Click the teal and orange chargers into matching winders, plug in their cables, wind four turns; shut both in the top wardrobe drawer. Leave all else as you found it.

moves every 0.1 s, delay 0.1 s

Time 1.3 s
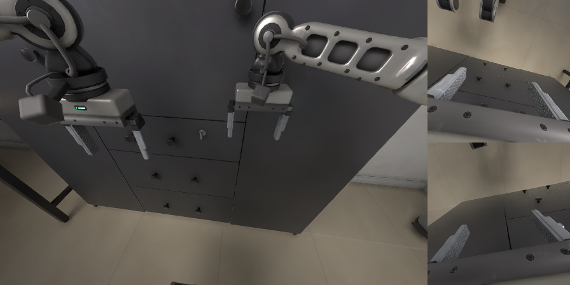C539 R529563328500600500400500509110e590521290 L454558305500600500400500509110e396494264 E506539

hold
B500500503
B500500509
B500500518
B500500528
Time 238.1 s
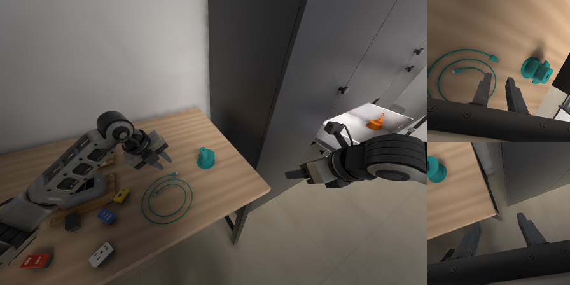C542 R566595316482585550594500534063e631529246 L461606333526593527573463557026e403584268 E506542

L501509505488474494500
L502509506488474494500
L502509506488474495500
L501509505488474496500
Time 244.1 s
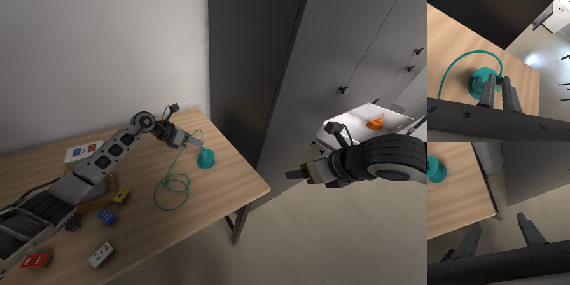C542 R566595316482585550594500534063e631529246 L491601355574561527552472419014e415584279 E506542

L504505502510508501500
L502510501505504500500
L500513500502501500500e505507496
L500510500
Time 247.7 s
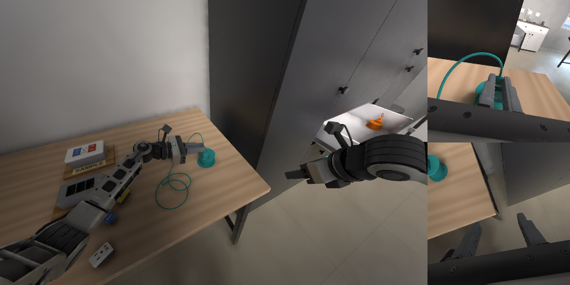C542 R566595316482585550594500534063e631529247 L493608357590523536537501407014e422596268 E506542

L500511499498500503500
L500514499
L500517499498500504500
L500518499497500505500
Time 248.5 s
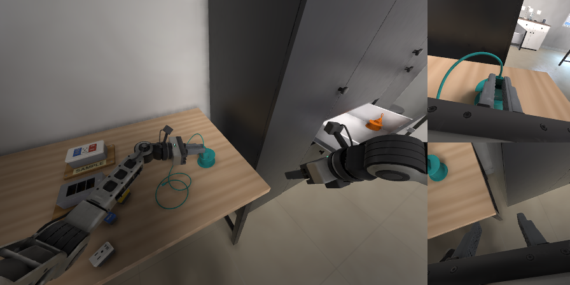C542 R566595317482585550594500534063e631529247 L493609357590525536537502407014e423596269 E506542

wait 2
L500515499497500503500
L500510499498500502500
L500505499499500501500
L500502499499500501523
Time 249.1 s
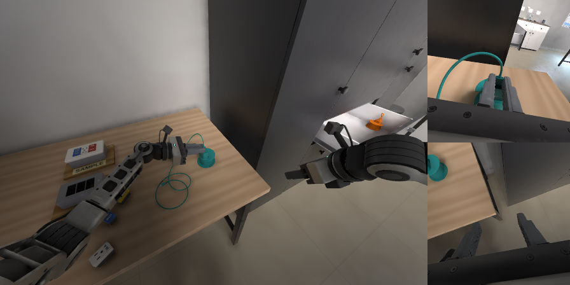C542 R566595317482585550594500534063e631529247 L493609357590524536537501407014e422596268 E506542

L500501499
hold
hold
L500501500500500500500
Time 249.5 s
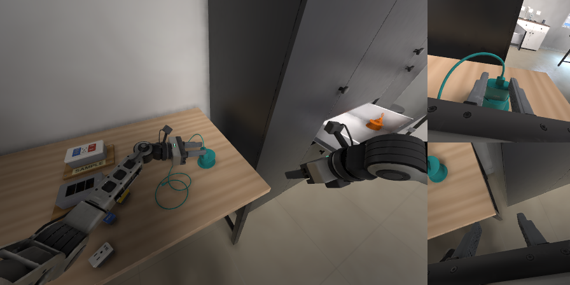C542 R566595316482585550594500534063e631529246 L493609356590525536537501407037e422596268 E506542

hold
hold
R500490500 L491497497
R500480500 L480491493
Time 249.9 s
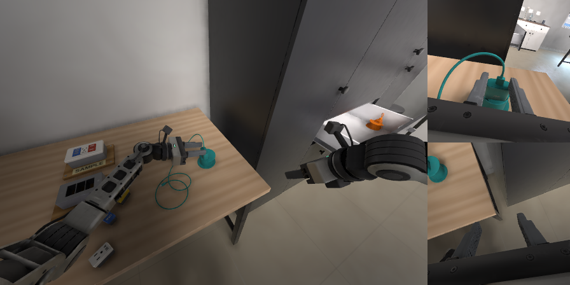C542 R566595316482585550594500534063e631529246 L493609356590524536537500407037e422596267 E506542

R499477499 L471480489
R499480499 L468472487
R500488500 L474464490499500501500
R500496500 L484462494498501504540
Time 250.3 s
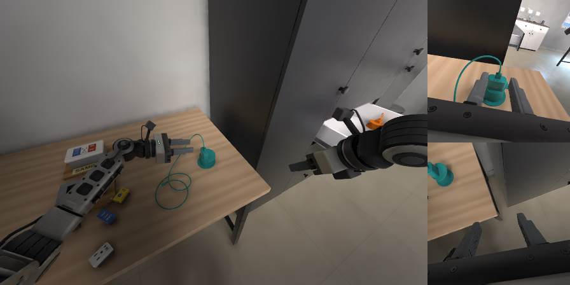C542 R566585316482585550594500534063e631527244 L480600351590525536537500407037e413594263 E506542

L499474500496501512540e485480516
L512490504492500520540e494478528
L519500507490500525527
L520502508490500527500
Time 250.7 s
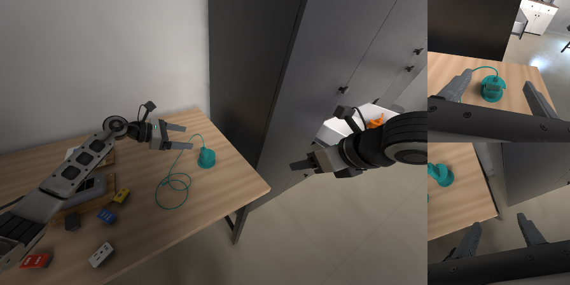C542 R566585316482585550594500534063e631527244 L480590351584542533536500407091e406585269 E506542

L519503508489500527500
L518502508489499527500
L519501507490499527500
L518500507490500528500
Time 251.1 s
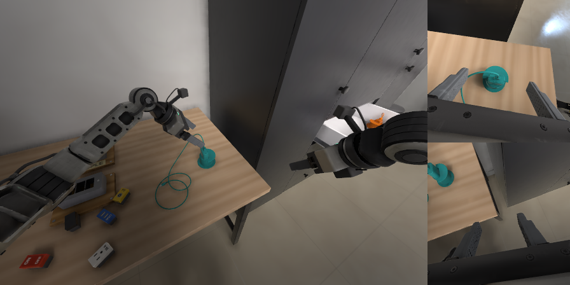C542 R566585316482585550594500534063e631527244 L490592355556580522537500407104e414574288 E506542

L518500507489500528500
L517499506490500527500
L515498505491500523500
L512497505493500519500
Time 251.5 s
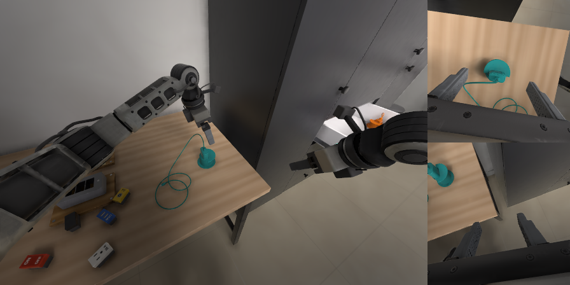C542 R566585316482585550594500534063e631527244 L496592358523597509537500407104e435560303 E506542

L509498503495500514500
L506499502497500510500
L502500501498500505500
hold
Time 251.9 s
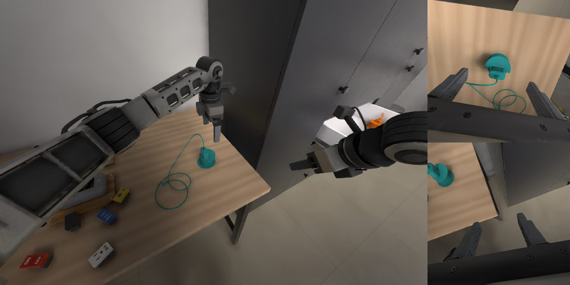C542 R566585316482585550594500534063e631527244 L501591359500600500537500407104e451550307 E506542

hold
hold
L501510500
L501521500
L501534499500499500500
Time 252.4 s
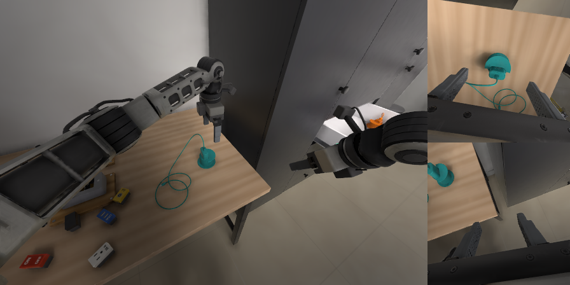C542 R566585316482585550594500534063e631527244 L501591359500600500537500407104e452550307 E506542

L501541499500498500500
L497540497
L493534496e492520493
L488528495e487520492
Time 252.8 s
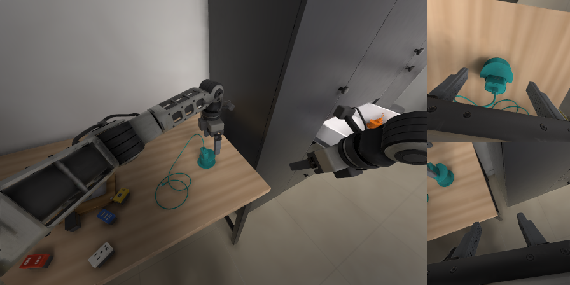C542 R566585316482585550594500534063e631527244 L500608358499600500538500408104e452558305 E506542

L486524494500500499488
L490520496
L495516498
L499509500
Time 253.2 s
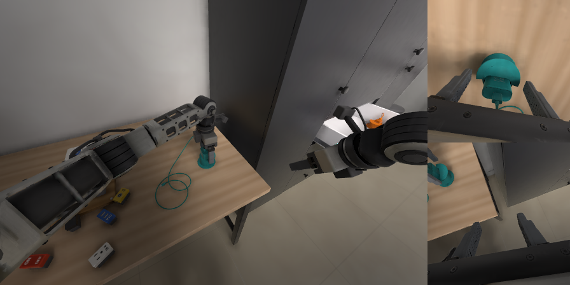C542 R566585316482585550594500534063e631527244 L496618356500600500539500408092e447565303 E506542

hold
hold
L500500500500500500460
L500500500500500500460
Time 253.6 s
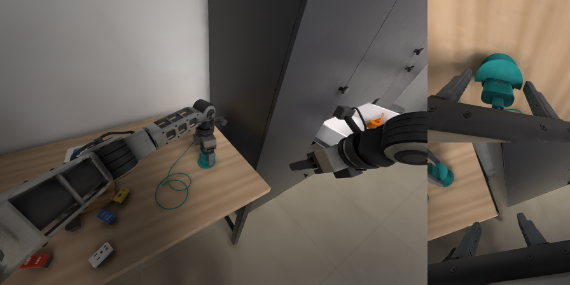C542 R566585316482585550594500534063e631527244 L495621356500600500538500408092e447566302 E506542

L500500500500500500460
L500500500500500500490
L500500500501500500490
L500500500500500500490
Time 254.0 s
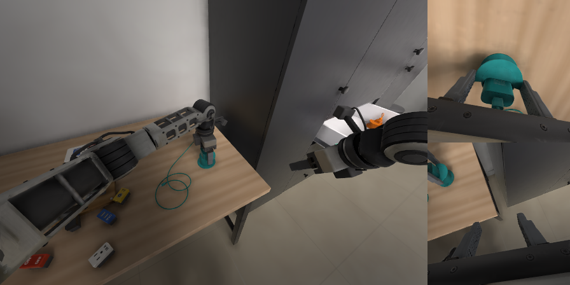C542 R566585316482585550594500534063e631527244 L495621356500600500538500408078e447566302 E506542

hold
hold
hold
hold
R488500503503501502540 L500489500
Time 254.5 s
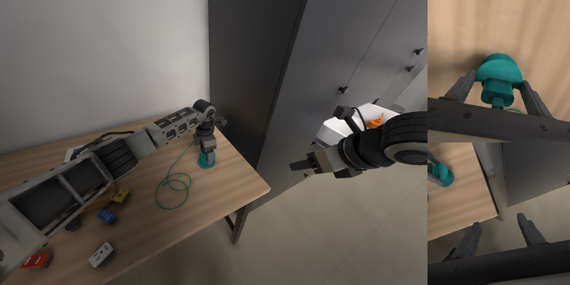C542 R566585316482585550594500534063e631527244 L495621356500600500538500408078e447566302 E506542

R474499506507502505540 L500476499501499500500
R460499508510503508538 L499461499502498498500
R451498509512503511500 L496453497502498494500
R446498510513503512500 L492451495505495486500
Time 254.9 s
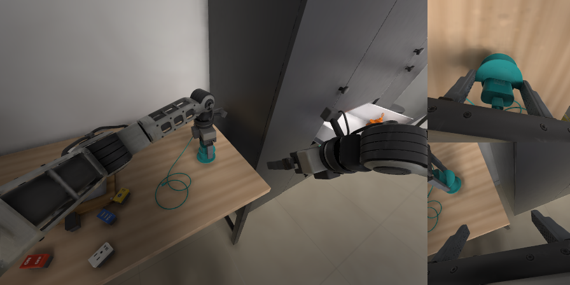C542 R553585319477577560595504531109e629527251 L495609356503600502540501408078e444563303 E506542

R445497510513503512500e474514546 L487453492508492479500
R445497509513503512500e470519546 L483453489510491475500
R445496507514503513500e467526543 L483452489510491473500e469507488
R446496500514503514500e463533539 L483451489508491472500e457513473
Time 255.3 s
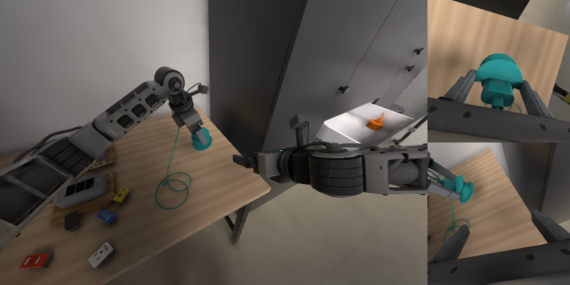C542 R529584323468559574594516529109e618532270 L489588352532593517550498413078e425564299 E506542

R447496494513502514500 L483452489508492471500
R448496488513501514500 L482451488507492472500
R449496484513501514500 L483451489506493473500
R450496481513501513500 L485456490505495475500
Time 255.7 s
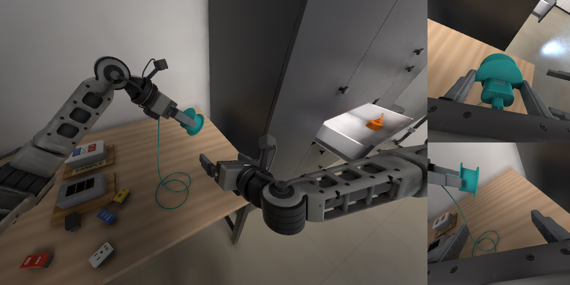C542 R506582319460536584590530531109e601548285 L482567347564570532557485419078e408569287 E506542

R450496481513501513500e445536513 L487463492504496479500
R450496481513500513500e444532507 L490473495503497485500
R453496481512499513500e447528501 L494483497502498490500
R462496484509499511500 L497491498501499495500
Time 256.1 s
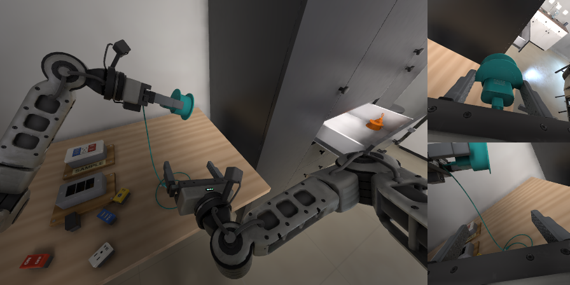C542 R487581312456515589585539535109e577564291 L477553344577550539556475421078e400571278 E506542

R473497489507500507500
R486499494504500503500
hold
hold
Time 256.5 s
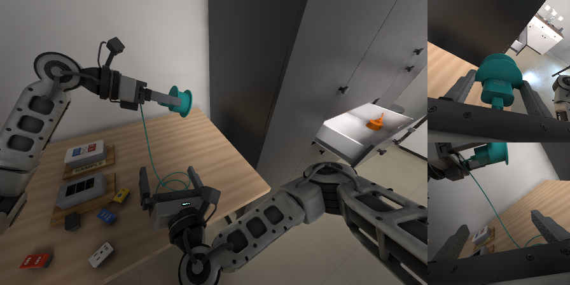C542 R474580307455500589580545540109e563571290 L476551344579546540556473422078e400572276 E506542

hold
R493499509
R485498518500500499500
R477496527501500498500
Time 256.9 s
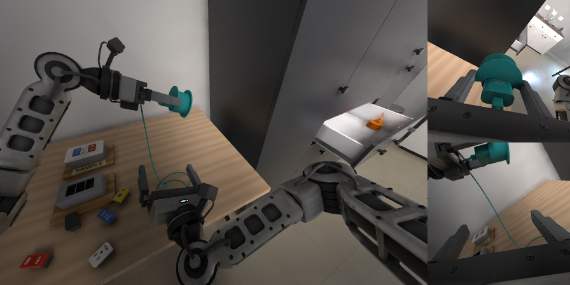C542 R472579309455500589580545540109e563571290 L476551344579546540556473422078e399572276 E506542

R472495534501500498500
R469495538501499498500
R469495539501499498500e477486505
R471496540501500498500
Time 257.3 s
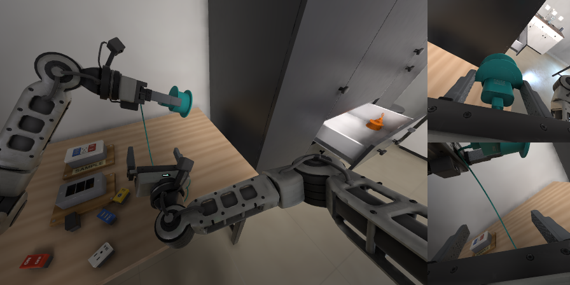C542 R460577324455500589581542541109e555567291 L476551344579546540556473422078e400572276 E506542

R473497542 L500500500500500499500
R476499544
R479500545
R485502543
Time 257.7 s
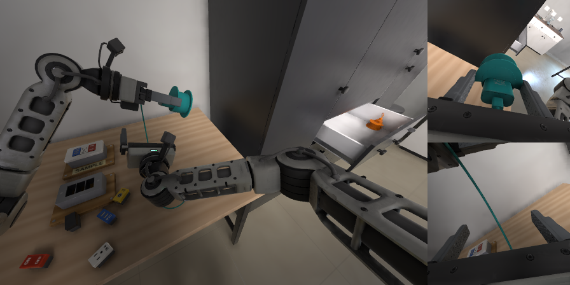C542 R449576343455499590582540541109e545563292 L476551344579545540556472422078e400572276 E506542

R495503540
R516504529499499501500
R537506518498499502500e533497509
R548507513499500502500
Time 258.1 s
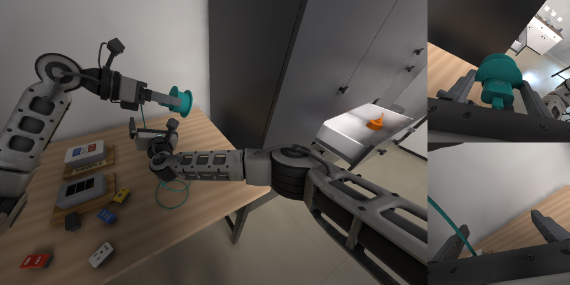C542 R451578357455500589581542541109e542561292 L476551344580545540556472422078e400572276 E506542

R549506511500501503500
R545499508503502504500
R541490505507504505500
R534483502510506506500
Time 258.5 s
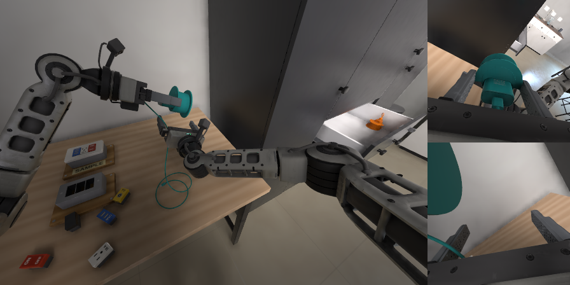C542 R469579361456497590580545540110e560562294 L476551344580545540556472422078e400572276 E506542

R526479500511506506500
R518479500507504504500e510495501
R512482500503502501500 L500499500498498499500
R506489500 L500499500484491492500
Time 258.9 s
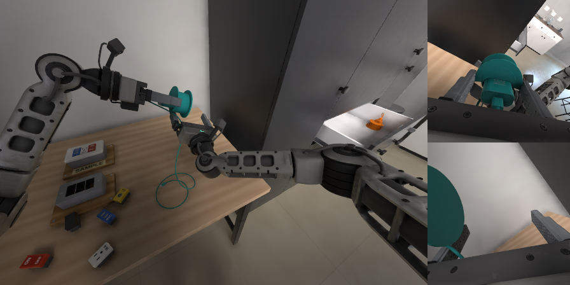C542 R481571362464482591579546540110e568562293 L476552344580545540556472422078e400572276 E506542

L500499500469483485500
L500500500462478481500
L500500500461477480500e503503500
L499500499461478480500
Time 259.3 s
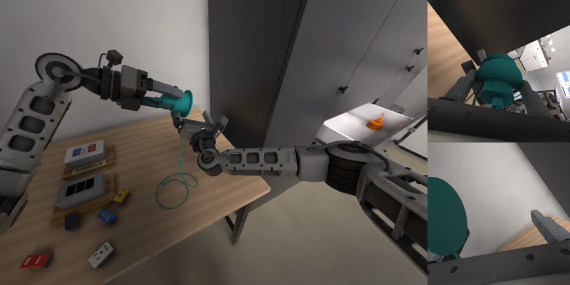C542 R482568362464482592580545540110e570561294 L476551344579545541560431460078e400572276 E506542

L500500500460478480500
L500500500460478481500
L500499500461478481500
L500499499461477480500
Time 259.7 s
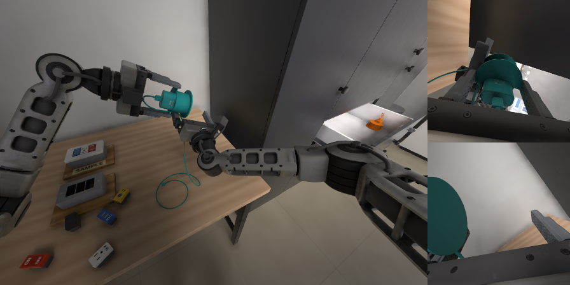C542 R482569362464482592580545540110e569561294 L476552344579546540538411525078e401573276 E506542

L500499499460477480500
L500500500460478480500e504504502
L500500500461478480500
L500500500461478480500
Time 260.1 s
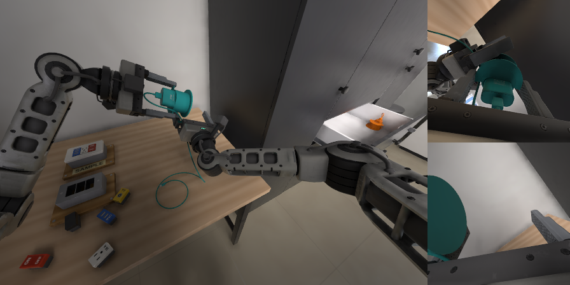C542 R482568362464482592580545540109e569560294 L476551344580545540496438578078e401574277 E506542

L500499500461478480500
L500499500460477480500
L500499500462479482500e508506503
R499503498499499500500 L501497500474485487500e536525511
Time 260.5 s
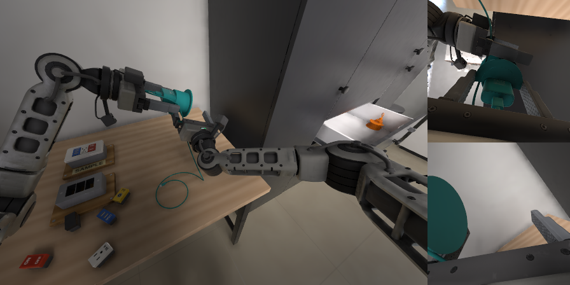C542 R482568362464482592580545540109e569560294 L476551344579545541460489591078e402574277 E506542

R498507496497498499500 L501498501486491492500e568539517
R497509494495498498500 L500500501489493494500e588535519
R492509488493496496500 L499502500488493494500e593519518
R487510481491494495500 L500502499487493494500e585503515
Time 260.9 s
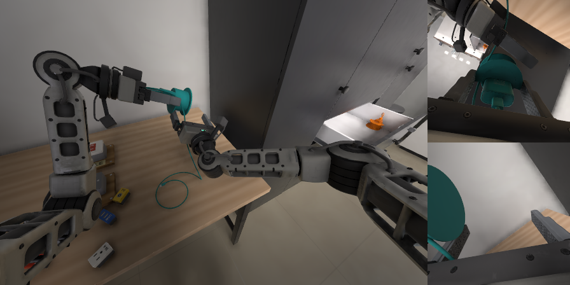C542 R481571360461487591580546540109e570560294 L476551344580545541445525580078e427587283 E506542

R488506482492495496500 L501502499490495496500e553496509
R491502486494497497500
R494500492496498498500 L500500500
hold
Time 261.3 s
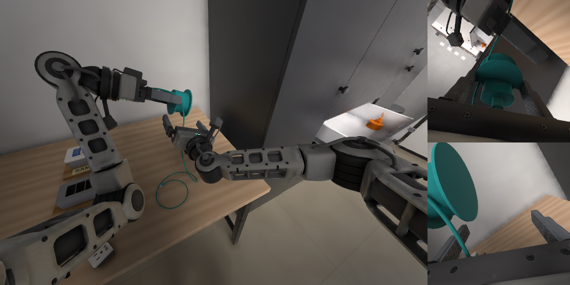C542 R476573353455500589580545540109e571558294 L476552344579545541442536573078e450588287 E506542

hold
hold
R500500500
R501500498
R505500490
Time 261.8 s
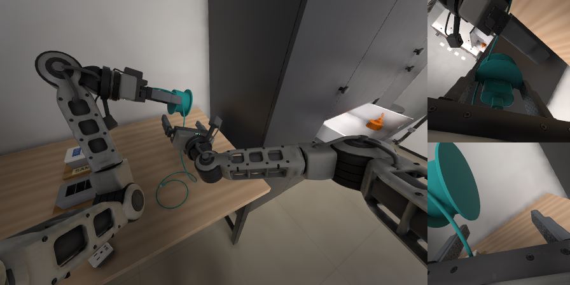C542 R476573352455500589579545540109e571558294 L476551344579545541442536573078e450588287 E506542

R511500479
R518499466
R522498459500500502500
R519497468497500509500
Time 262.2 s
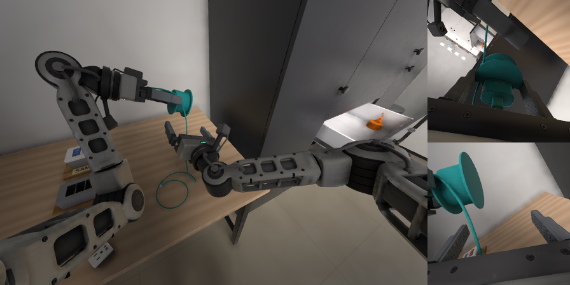C542 R481573344455500589579545540109e577559293 L476551344579545541442536573078e450588287 E506542

R514495483493500518488
R511493495491500524500e513513490
R509493502490499528500e510513490
R507492505489499529500
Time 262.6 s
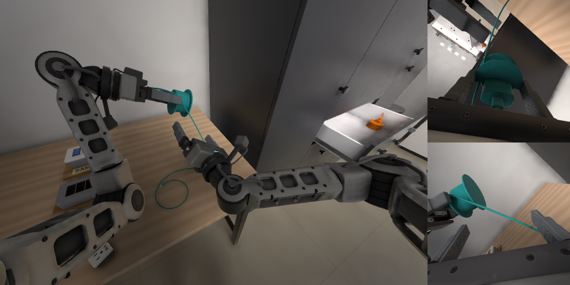C542 R488570335455497589563570534109e584564288 L476551344579545541442536573078e450588287 E506542

R508492505489499529500
R508492505489499529500
R508493505489499529500
R507493505489499529500e502514489
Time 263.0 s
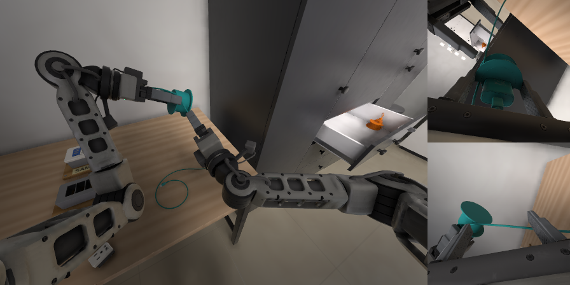C542 R491567337455493589525595520097e588571283 L476551344579545541442536573078e450588287 E506542

R508492505489499529500e501513490
R509492505489499529500e501514489
R508493505489499529500e499515489
R506492508490500528500e495513491
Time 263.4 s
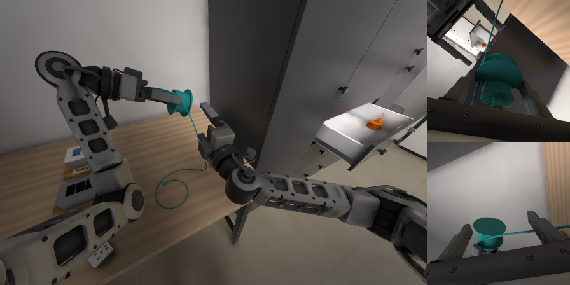C542 R494564339458490590487599505098e589577278 L476551344579545541442536573078e450588287 E506542

R502492513491500524500
R492492525494499515500
R481491535498499507500
R475488527
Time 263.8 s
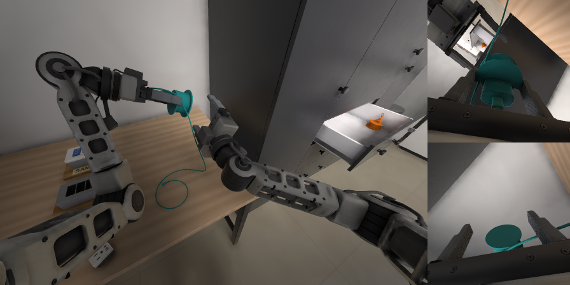C542 R493561348461488591454588492097e585581277 L476552344579545541442536573078e450588287 E506542

R472486510
R475486497e477492513
R479488492500500499486
R488493494
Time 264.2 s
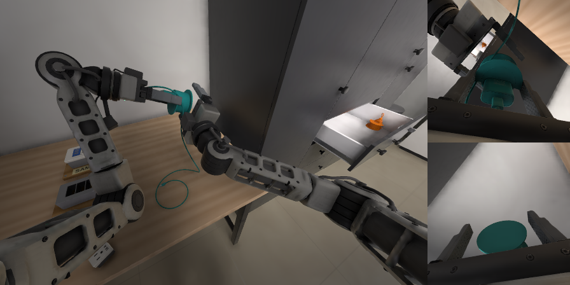C542 R484556352461487591453588492098e573578284 L476552344579545541442536573078e450588287 E506542

R495497497
hold
hold
hold
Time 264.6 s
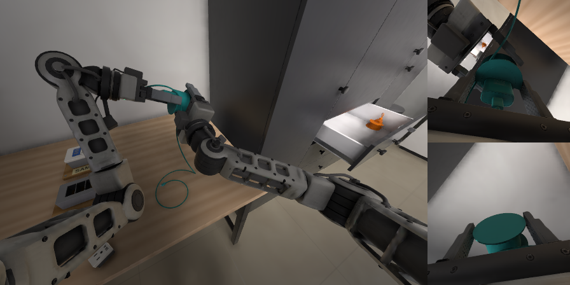C542 R480554350461487591454588492084e570577285 L476551344579545541442536573078e450588287 E506542

hold
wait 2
R500500500500500500460
R500500500500500500460
R500500500499500500460
